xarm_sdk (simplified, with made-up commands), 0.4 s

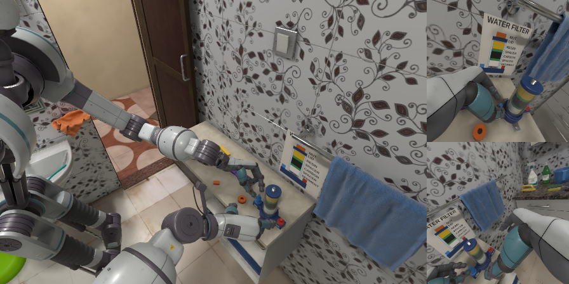R 654 -312 963, 53 55 -64, 72 -69 0, 73, tips 21 -5 153, 21 124 154, 8 54 93. L 751 -146 841, 24 -67 -70, -92 -38 5, 9, tips 22 -37 154, 24 -79 155, 9 -55 92. Base. Camera 454 -675 1616, 18 73 -66, 96 -26 -3
right.set_servo_cartesian([653.7, -311.6, 962.5, 179.6, -50.1, 46.4])
right.set_gripper_position(525)
right.move_thumb(21.4, -4.7, 153.2)
right.move_index(21.3, 123.8, 153.8)
right.move_middle(8.4, 54.5, 93.0)
left.set_servo_cartesian([750.7, -146.0, 841.2, 176.1, -45.2, -64.8])
left.set_gripper_position(66)
left.move_thumb(21.7, -37.0, 153.6)
left.move_index(23.6, -78.8, 154.9)
left.move_middle(8.7, -54.5, 92.3)
base.move(0.0, 0.0, 0.0)

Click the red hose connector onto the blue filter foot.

right.set_servo_cartesian([637.1, -224.2, 944.3, 179.3, -49.7, 54.5])
right.set_gripper_position(355)
right.move_thumb(21.3, 13.1, 153.1)
right.move_index(21.4, 106.4, 154.4)
right.move_middle(8.4, 54.5, 93.1)
left.set_servo_cartesian([736.1, -133.8, 918.4, 176.7, -45.6, -67.4])
left.move_thumb(21.9, -36.5, 152.8)
left.move_index(24.4, -78.8, 154.8)
left.move_middle(8.7, -54.5, 91.7)
base.move(-0.1, 0.0, 0.0)
